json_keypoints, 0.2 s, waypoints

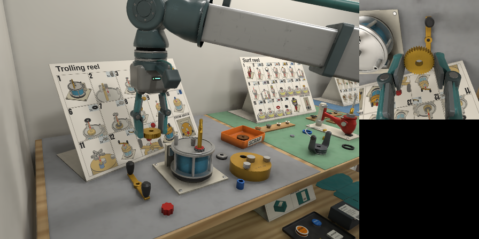R 655 -547 153, 0 0 -100, 100 0 0, 41. Base. Camera 846 -104 336, -48 -82 -32, -87 50 3
{"arm": {"points": [654.5, -546.2, 272.9, 624.5, -546.6, 152.9, 685.3, -546.5, 153.0]}, "base": [0.0, 0.0, 0.000]}

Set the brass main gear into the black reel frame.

{"arm": {"points": [593.8, -539.1, 306.9, 568.0, -539.4, 187.0, 619.2, -539.3, 186.9]}}
